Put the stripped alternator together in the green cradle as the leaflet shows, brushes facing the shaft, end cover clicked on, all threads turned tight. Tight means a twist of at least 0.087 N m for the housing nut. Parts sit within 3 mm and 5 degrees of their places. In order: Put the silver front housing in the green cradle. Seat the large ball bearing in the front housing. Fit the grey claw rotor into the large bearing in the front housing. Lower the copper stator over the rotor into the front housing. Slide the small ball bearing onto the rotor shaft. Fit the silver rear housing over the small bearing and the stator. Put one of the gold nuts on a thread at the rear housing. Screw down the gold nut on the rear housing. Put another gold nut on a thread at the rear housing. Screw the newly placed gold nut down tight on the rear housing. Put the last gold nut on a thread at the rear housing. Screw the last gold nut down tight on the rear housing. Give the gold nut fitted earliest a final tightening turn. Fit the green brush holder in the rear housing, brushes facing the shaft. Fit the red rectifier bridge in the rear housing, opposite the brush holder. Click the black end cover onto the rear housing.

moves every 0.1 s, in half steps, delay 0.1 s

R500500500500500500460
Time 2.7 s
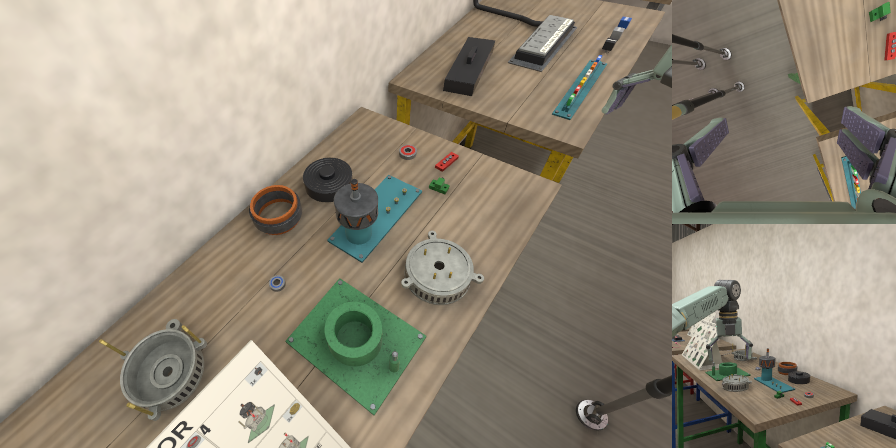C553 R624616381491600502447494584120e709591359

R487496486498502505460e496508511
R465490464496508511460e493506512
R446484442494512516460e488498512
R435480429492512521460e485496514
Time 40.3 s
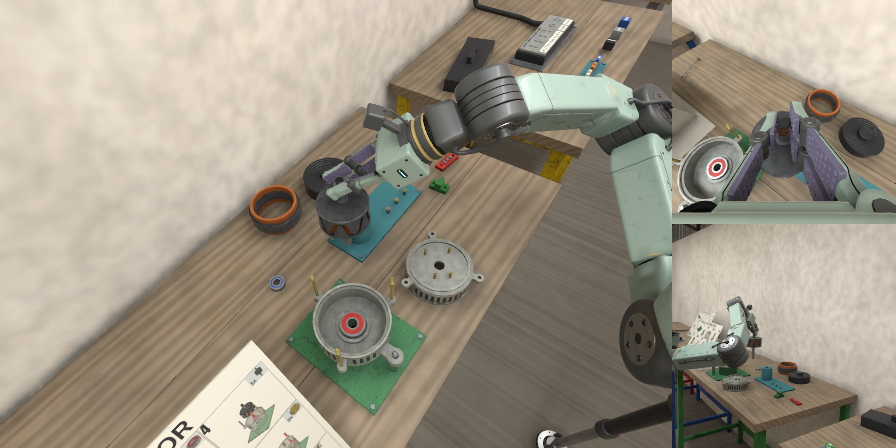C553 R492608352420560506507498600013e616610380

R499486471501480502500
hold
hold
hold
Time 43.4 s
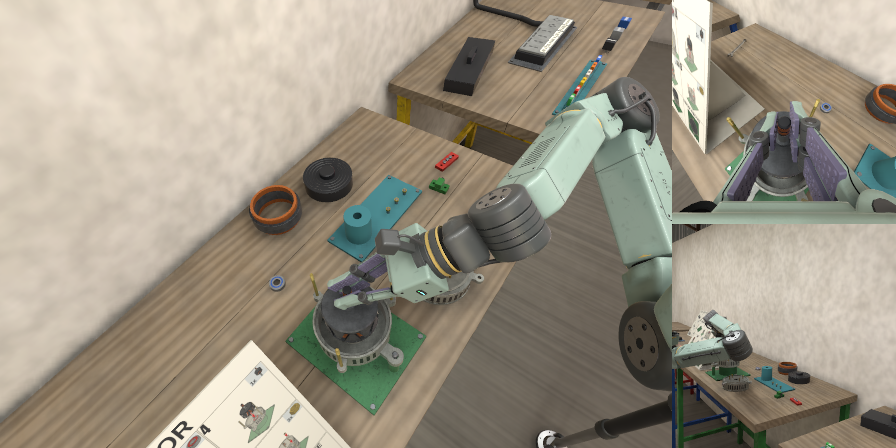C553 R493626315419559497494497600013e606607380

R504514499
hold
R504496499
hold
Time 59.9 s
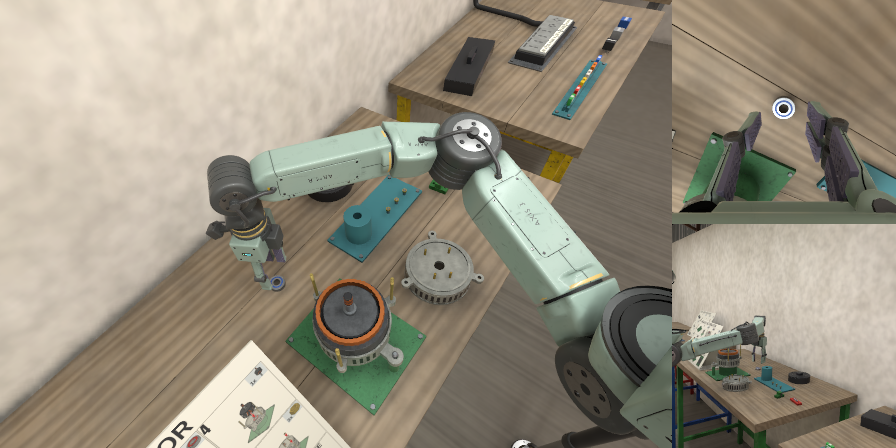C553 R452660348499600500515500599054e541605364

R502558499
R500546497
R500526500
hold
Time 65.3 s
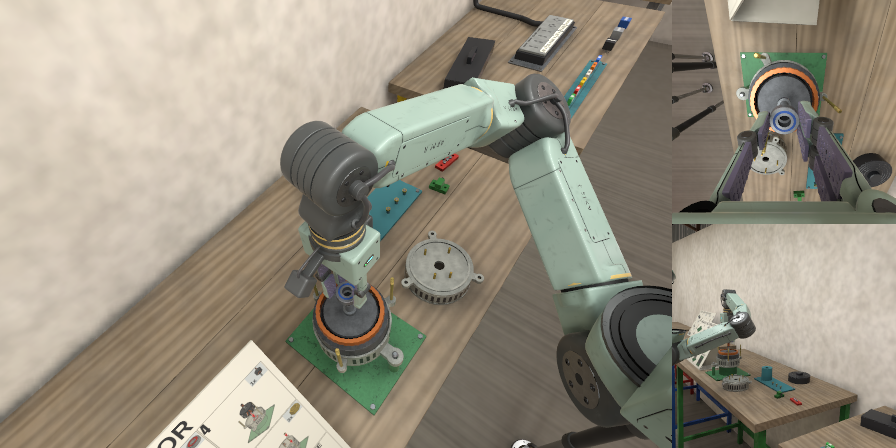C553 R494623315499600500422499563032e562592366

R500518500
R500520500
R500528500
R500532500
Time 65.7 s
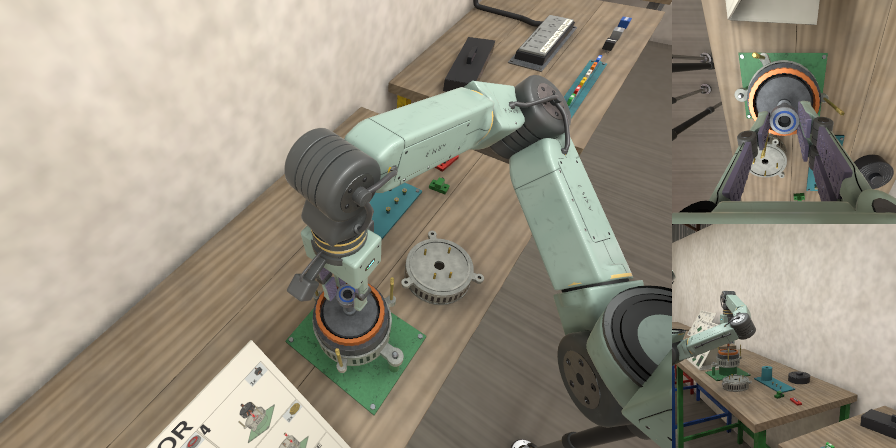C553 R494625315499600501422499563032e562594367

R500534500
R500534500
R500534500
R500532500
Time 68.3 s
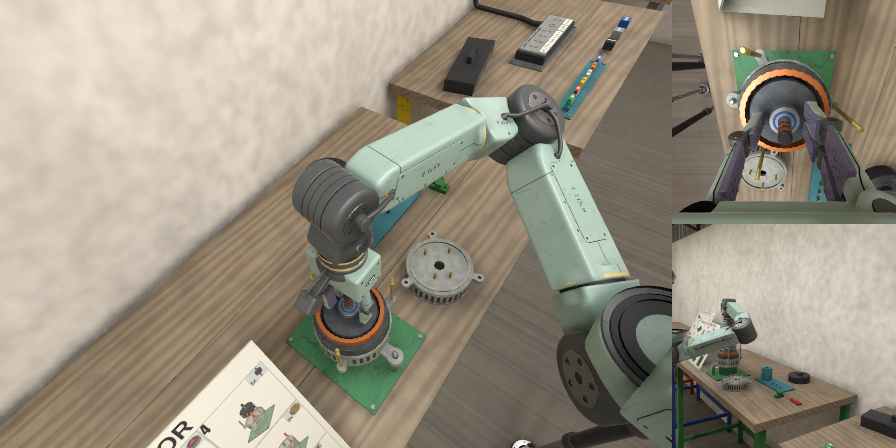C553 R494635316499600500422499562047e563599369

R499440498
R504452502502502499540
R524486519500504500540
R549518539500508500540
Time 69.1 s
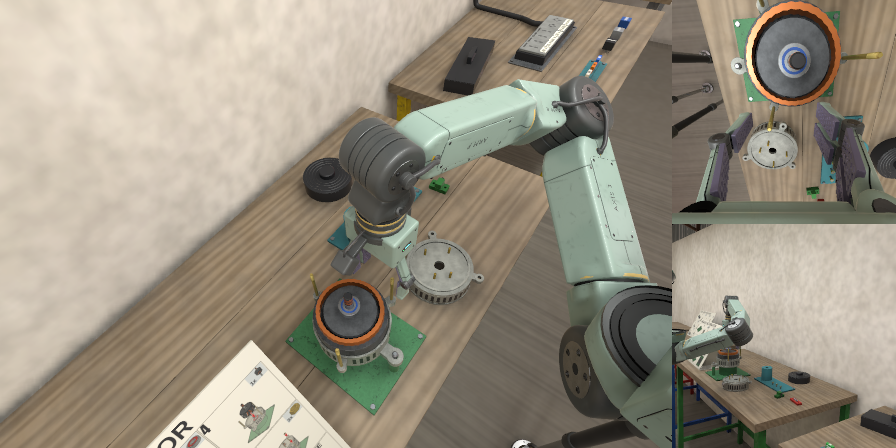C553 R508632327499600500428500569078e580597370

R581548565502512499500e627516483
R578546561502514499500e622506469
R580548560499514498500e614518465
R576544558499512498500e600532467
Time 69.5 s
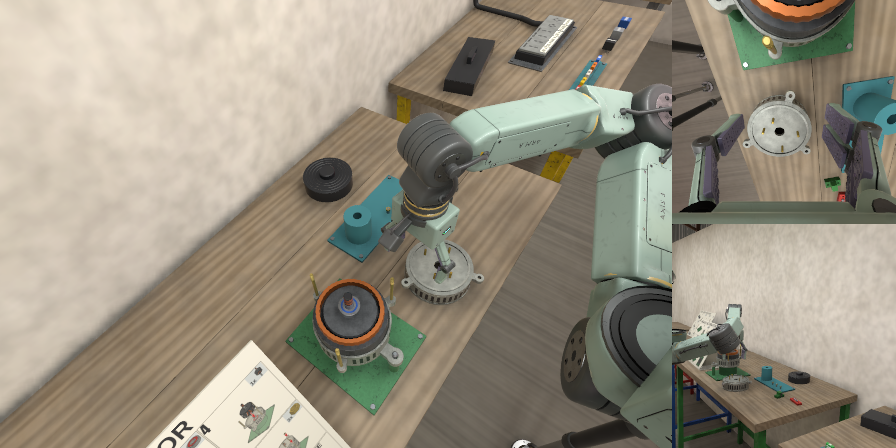C553 R526642340500600500435500576092e607601367

R560536547500510500500e578520467
R544526535502508499500e559496466
R525514516e532486476
hold
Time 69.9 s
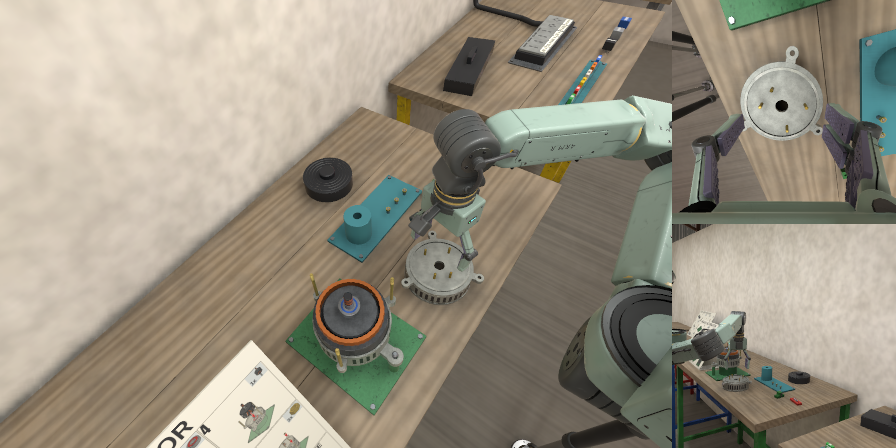C553 R537649349500600500440500580092e625605359

hold
hold
R498524501500502500500
R498550501
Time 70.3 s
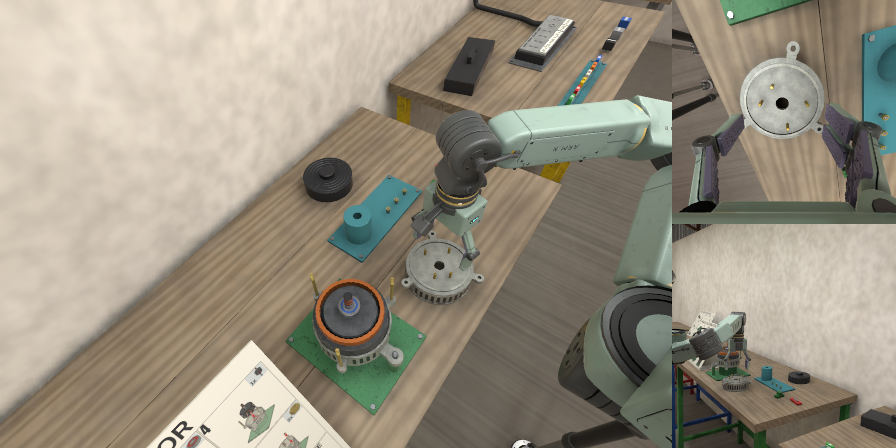C553 R538650349500600500440500580092e626604358

R498558501500502500500
R500544500
R500524500
hold
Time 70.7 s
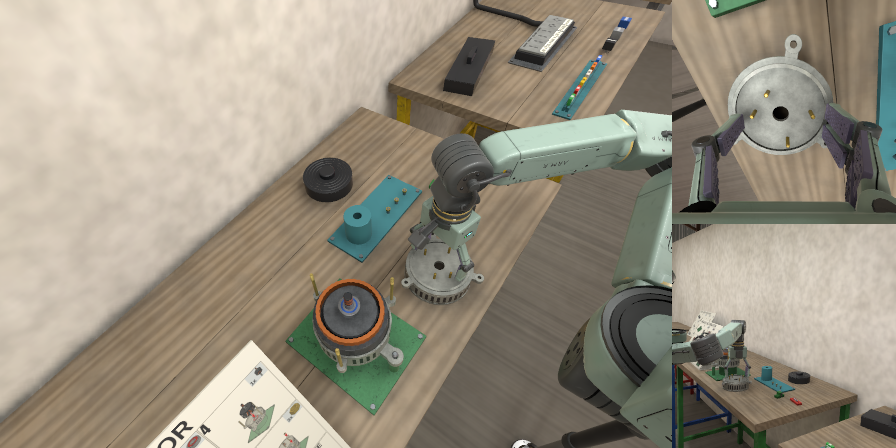C553 R537660349500600500441500581092e627608359

hold
R500500497500500500460
R502500499500500500460
R500500500500500500460
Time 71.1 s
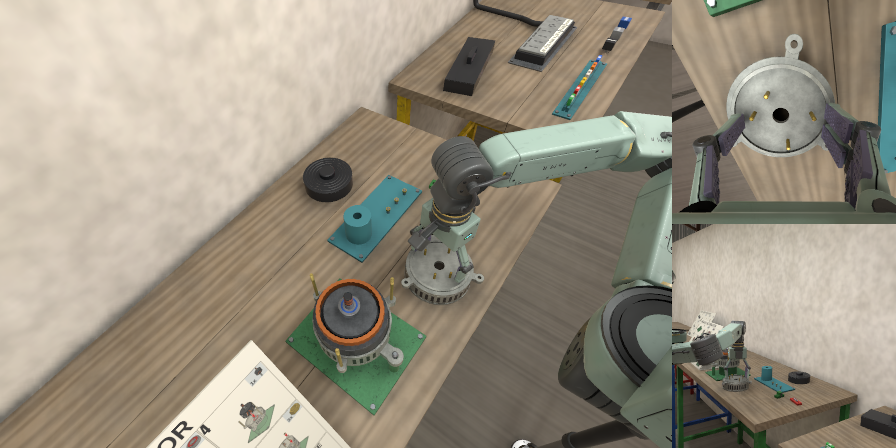C553 R537661349500600500441500581088e627609359

R500500500500500500460
R500500500500500500460
R498500501500500500490
R498500501500500500490
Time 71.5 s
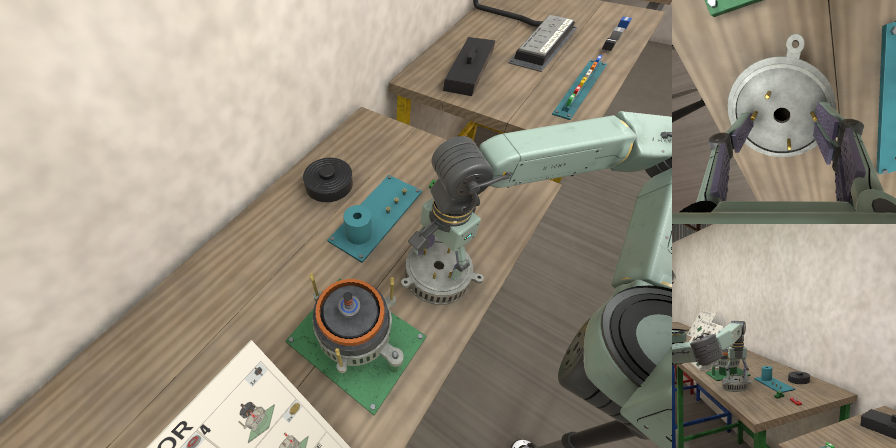C553 R537661349500600500441500581073e627609359

R500500500500500500490
hold
hold
R500498500
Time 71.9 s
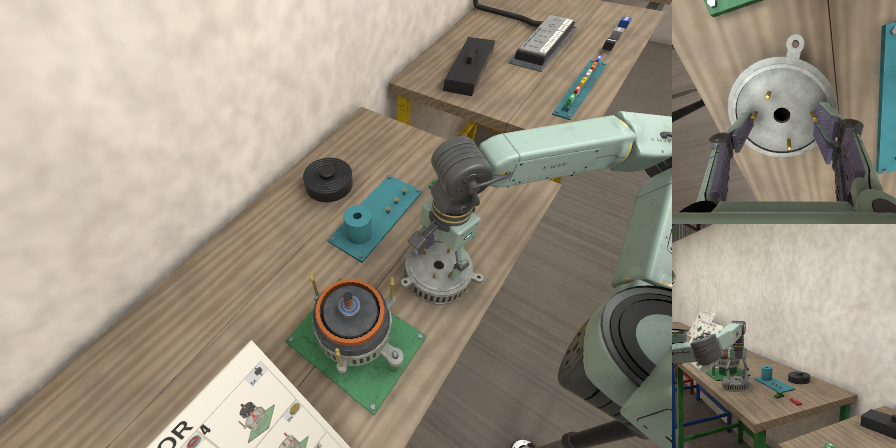C553 R537661349500600500441500581072e627609359

R500486500
R500474500
R500468500
R500470500
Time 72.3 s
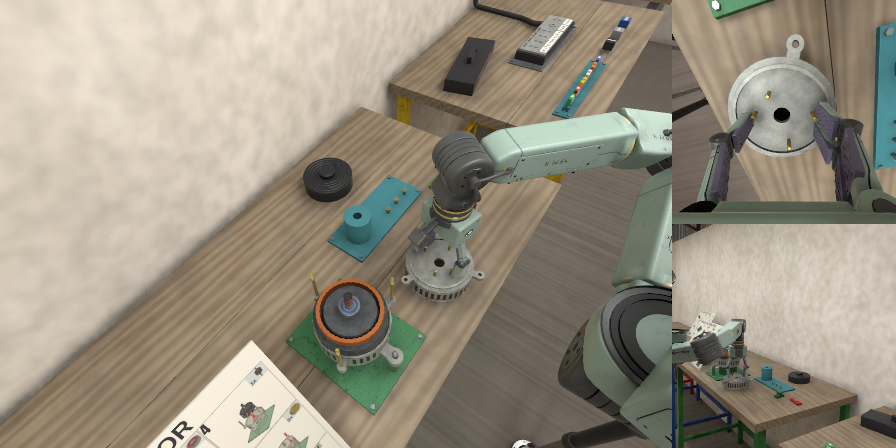C553 R537657349500600500441500581072e627607359

R500480500
hold
hold
hold
R494470495500490500500
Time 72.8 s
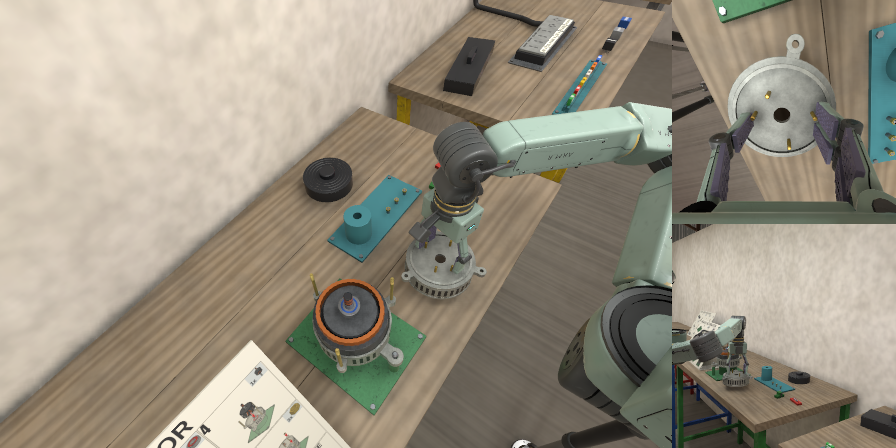C553 R537654349500600500441500581072e626606359

R487438490500480500500
R482416486500474500500
R480406483500472500500
R480404483500470500500
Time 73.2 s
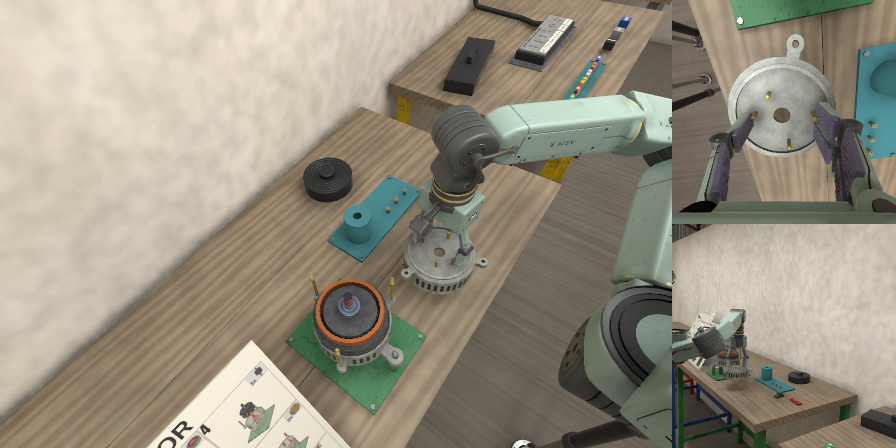C553 R535644347500600500432500573072e622602360

R478402481500468500500
R478404481500468500500
R474406479500468500500
R463416470500466500500
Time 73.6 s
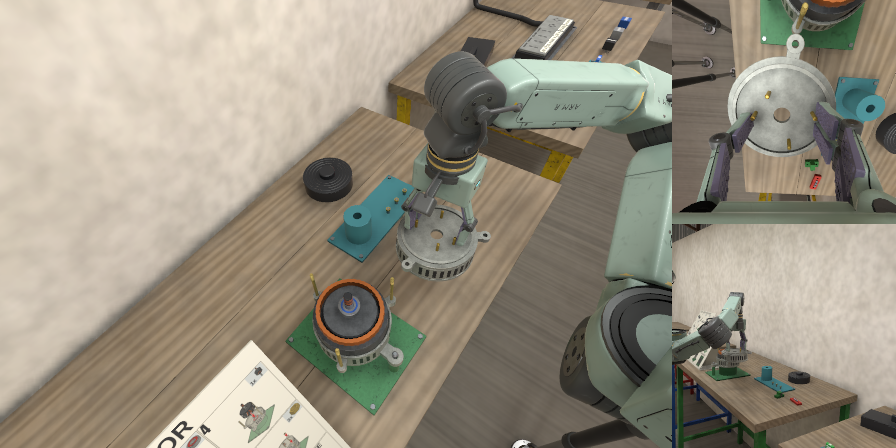C553 R531623344500600500417500556072e613594361

R449432458500462500500e428458504
R436458448500464500500e420462503
R427478439500466500500e412468503
R426496438500468500500e412478503
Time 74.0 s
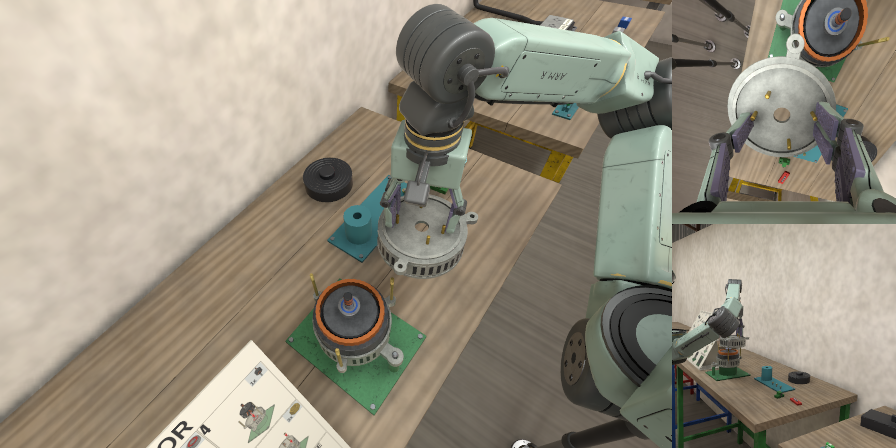C553 R521609335500600500405500532072e598585362

R429504441500468503500e416484501
R445514453500474503500
R464520469498484501500
R483514488500492500500
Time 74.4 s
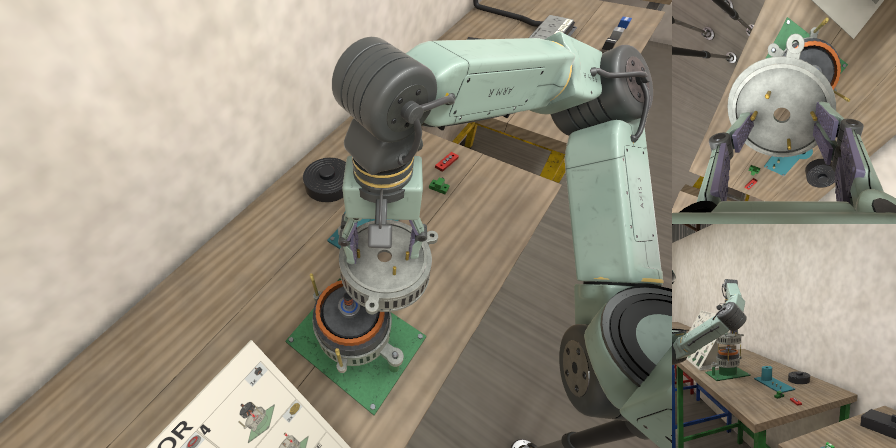C553 R506610323500600500401500510072e581582362

R495504496
hold
hold
R474496489
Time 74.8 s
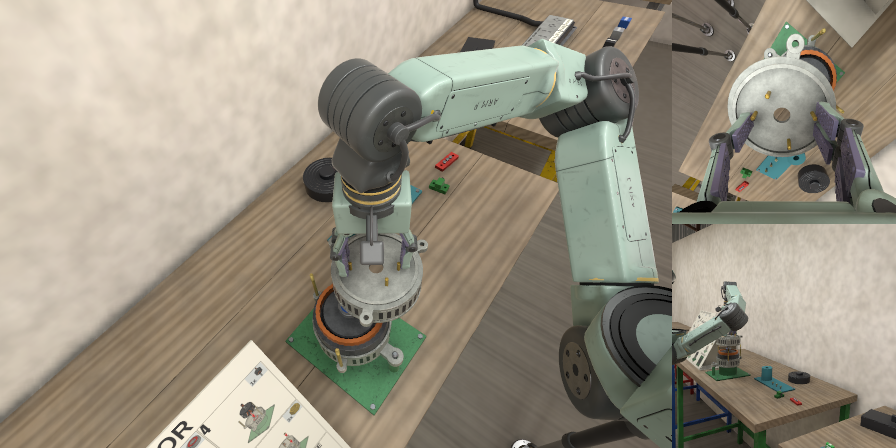C553 R504612321500600500400500506072e578582362

R452498479
R445506473498500501500e439502495
R456516478e442524506
R473532488e462530513
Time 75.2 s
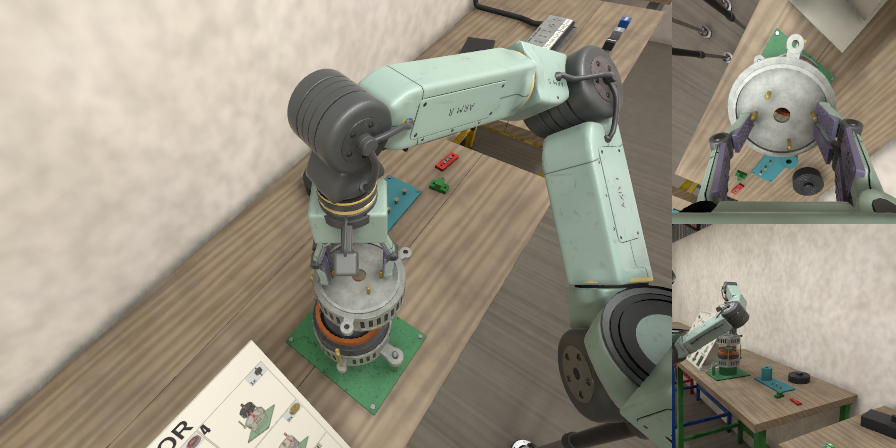C553 R496613318500600500400500507072e570581361

R491540494
R502534499
R501524502
R500518500
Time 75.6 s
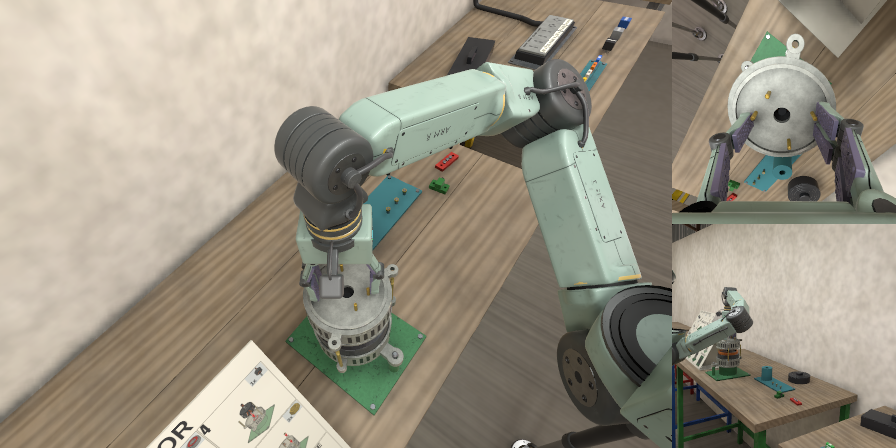C553 R493620316500600500400500507072e565586364

R500520500
R500526500
R500532500
R502528499
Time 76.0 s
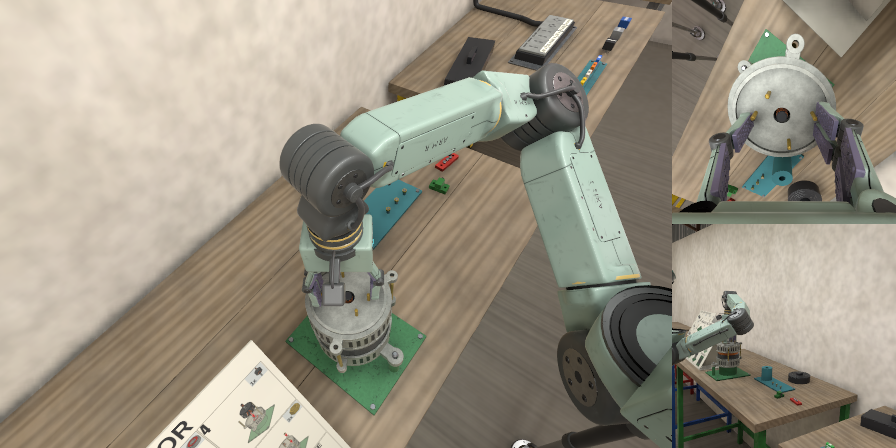C553 R493626316500600499400500507072e566589365

R502520499
R500508500
hold
R500502500
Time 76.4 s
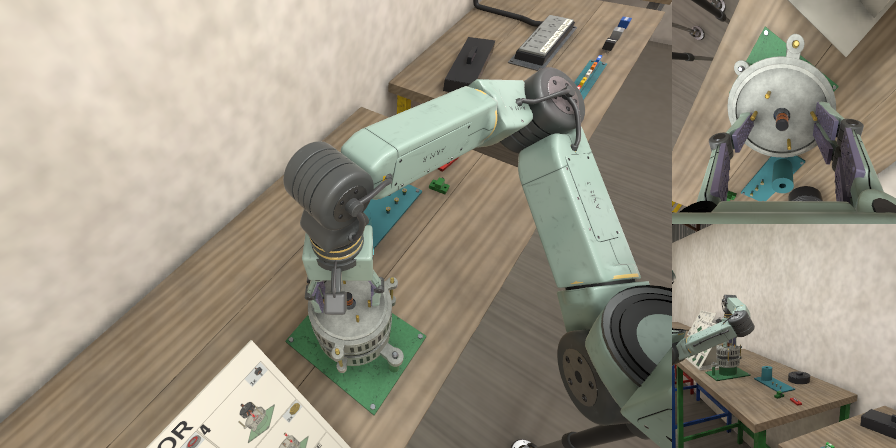C553 R493630316500600499400500507072e566590366

hold
R500504500500500500512
hold
hold
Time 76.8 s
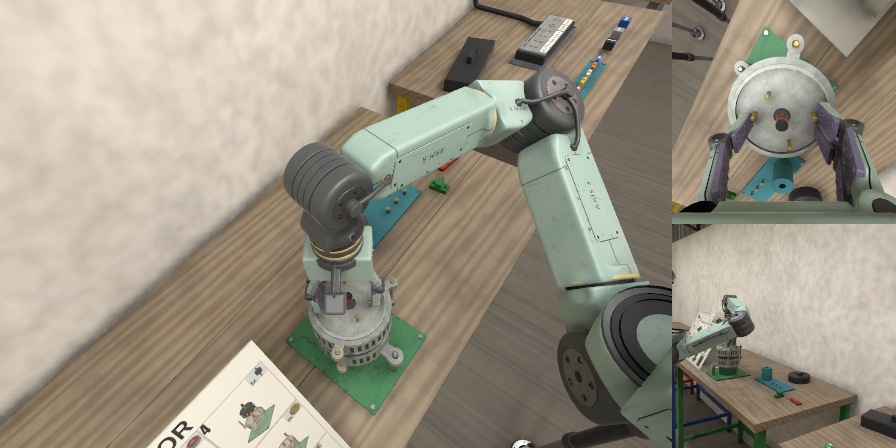C553 R493631316500600499400500507076e565590366

hold
R501496502
R501480502
R500462500
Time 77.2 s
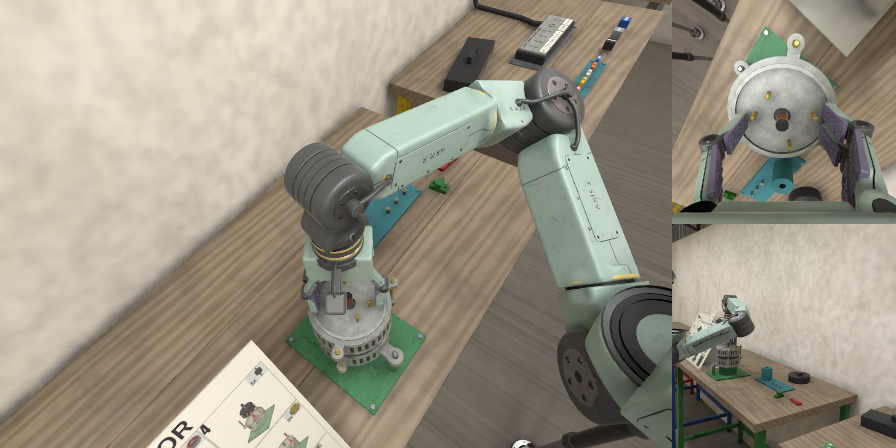C553 R493630316500600499400500507085e566591366

R499458498
R501464504500502500460
R510480530500512500460
R519494558500522500460
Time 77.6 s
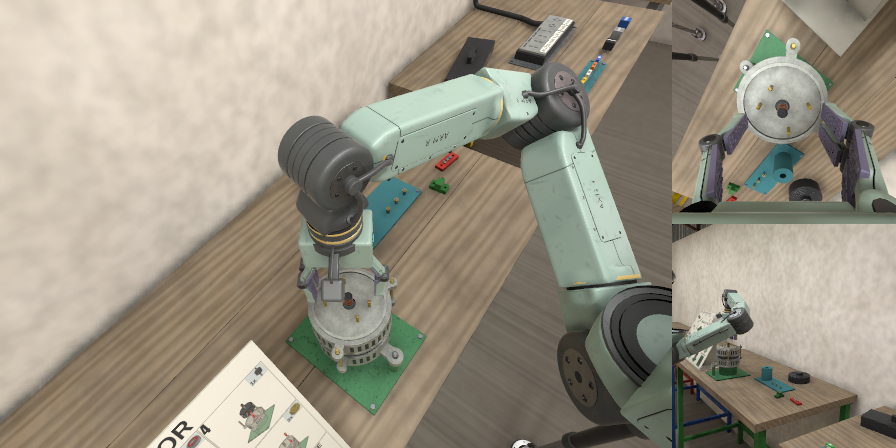C553 R493622317500600499400500508084e565588364

R528500584500532500460
R532500596500536500460
R533502598500538500460
R531508599502538499465
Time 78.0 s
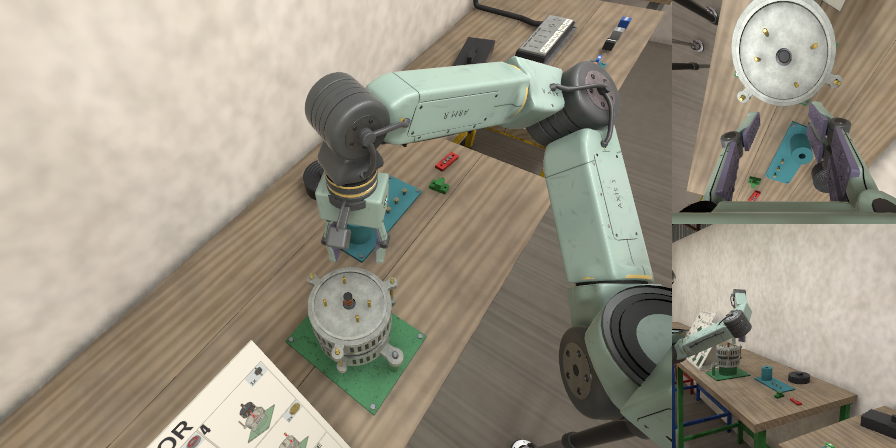C553 R499622335499600499405500531053e577590367

R528528591502538499500
R527548587502538499500
R527558580500538500500
R526562578500538500500e548522501
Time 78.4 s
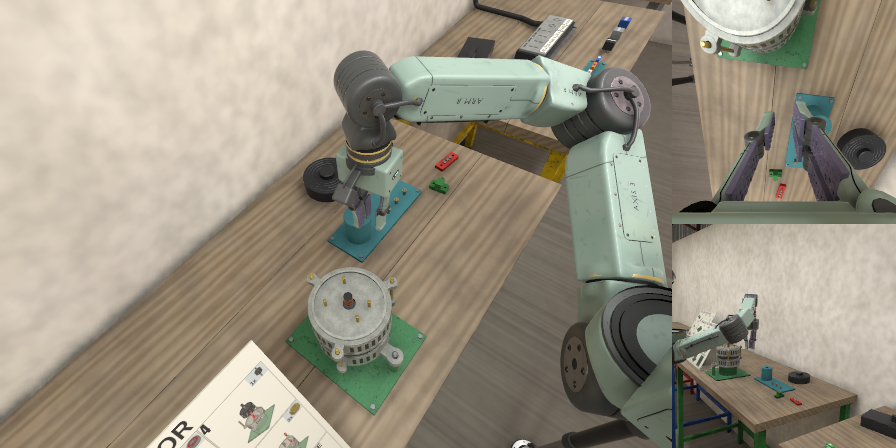C553 R505629354500600499417500556022e589594368

R525564576502538499500e543522501
R526566578503538500500
R525564576501536502500
R526564578500538500500
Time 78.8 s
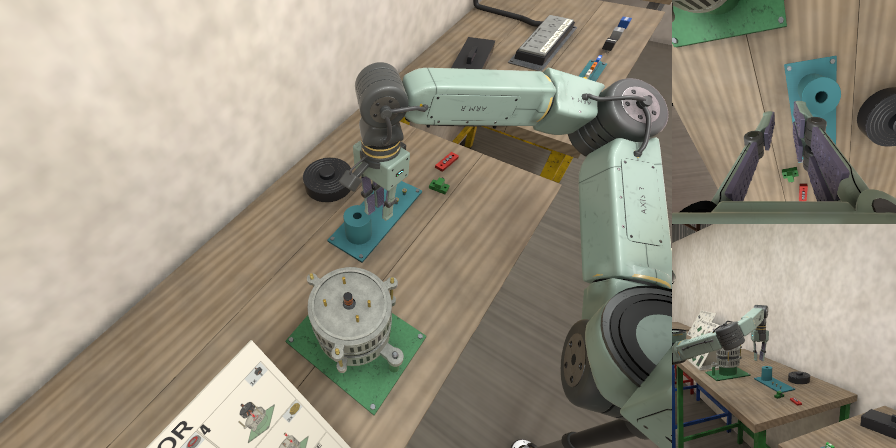C553 R511643370500600499436500577022e598599369

R523564578502538499500
R523562575502536499500
R519548558503528500500
R515536544501520502500
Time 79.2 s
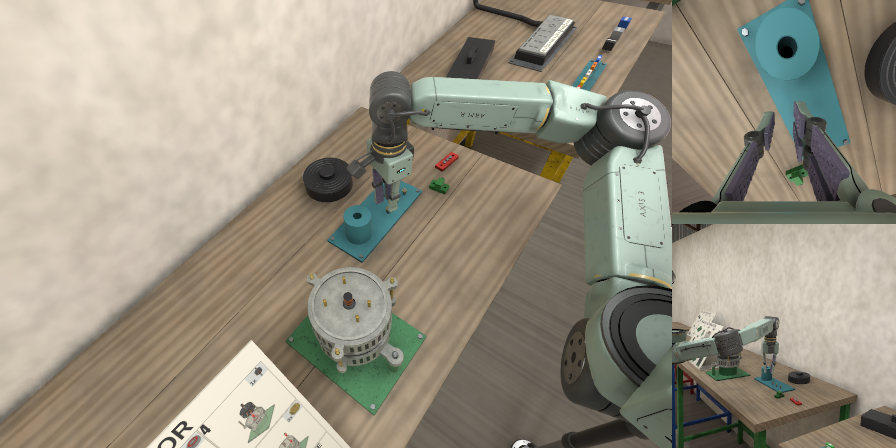C553 R516656386500600499458501591022e603605369

R506518521501510502500
hold
hold
R500498500
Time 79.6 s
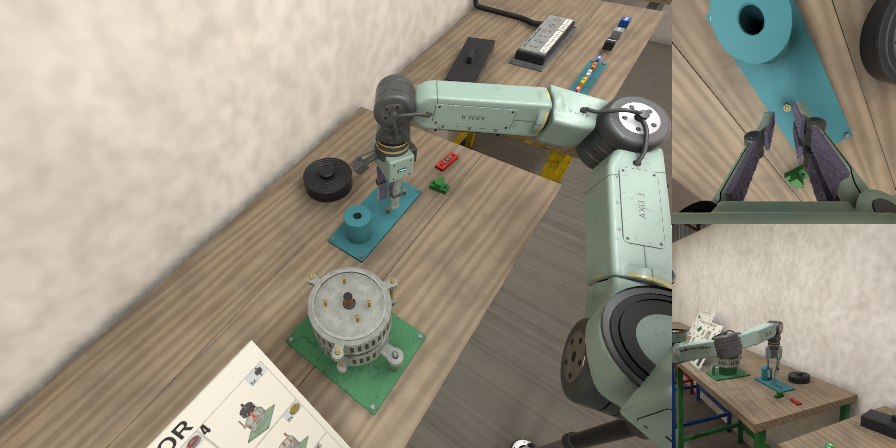C553 R517659390499600499465500594022e605608369

hold
hold
R496518501
R492538503502500499500
R494544502
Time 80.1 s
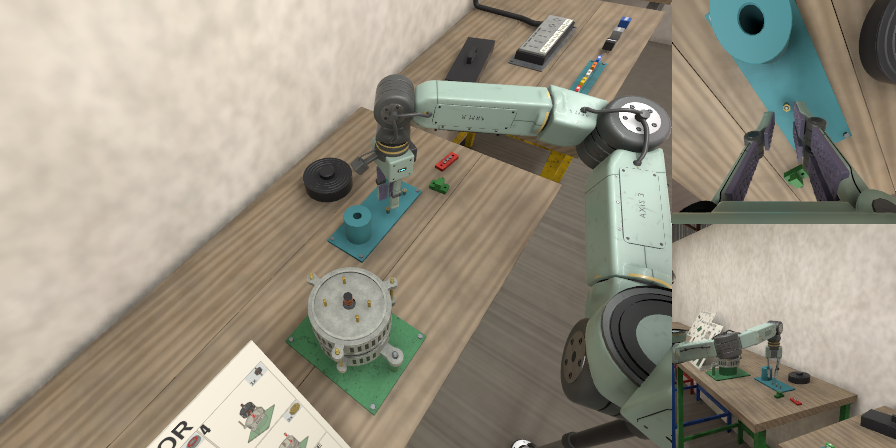C553 R517660390499600500464500593022e604608370

R498534501
R500518500
hold
hold
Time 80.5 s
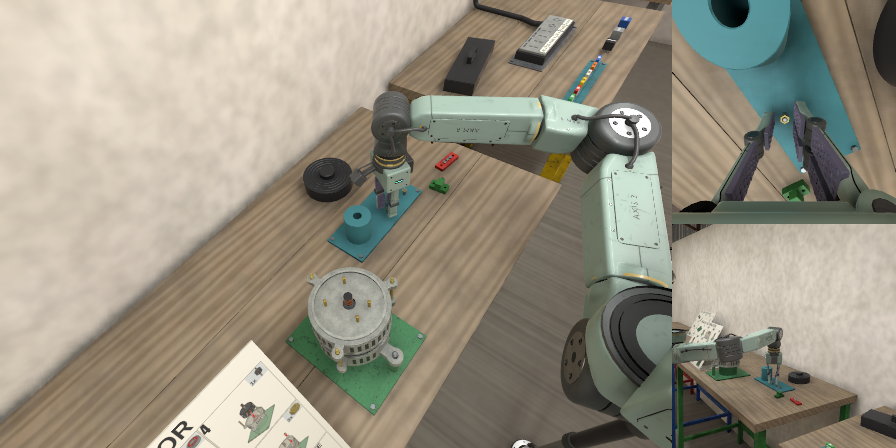C553 R516668391500600500464500593022e604611370

R500500500500500500485
hold
hold
hold
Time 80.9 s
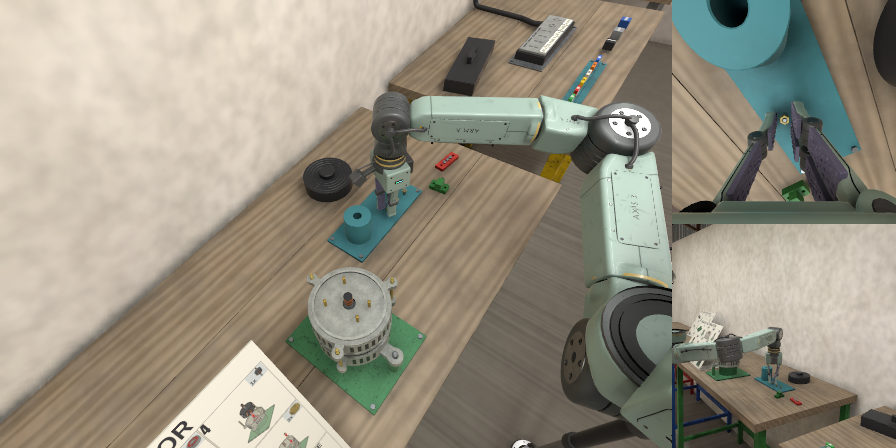C553 R516668391500600500464500593013e604611370

hold
hold
R500498500
R500486500500500500497
R500474500
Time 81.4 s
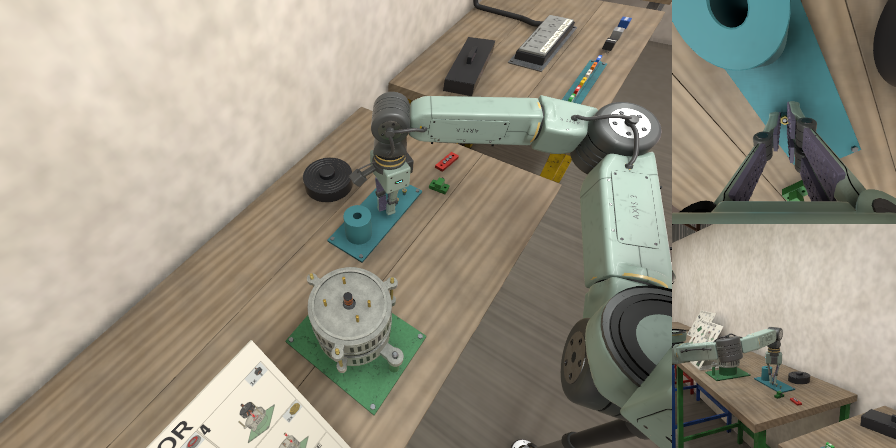C553 R516668391500600500464500593007e604611370

R500478500
hold
hold
hold
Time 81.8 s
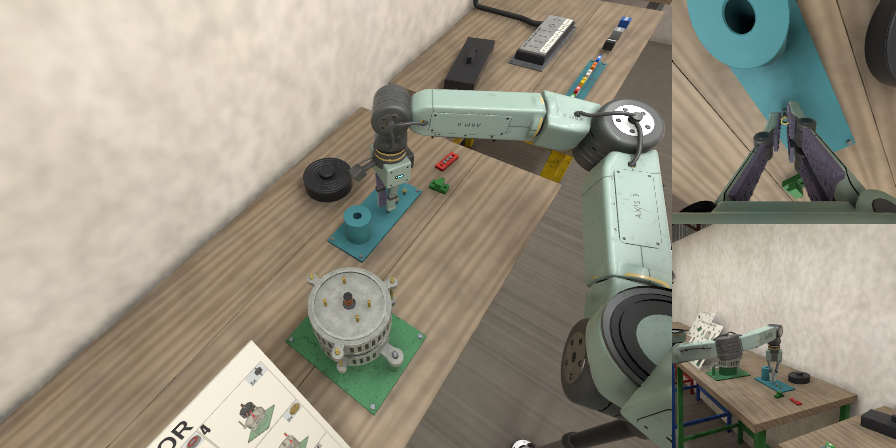C553 R516664391500600500464500593007e604610370

hold
hold
R500486473500504500500
R499468446500508500500
R501456424500512500500
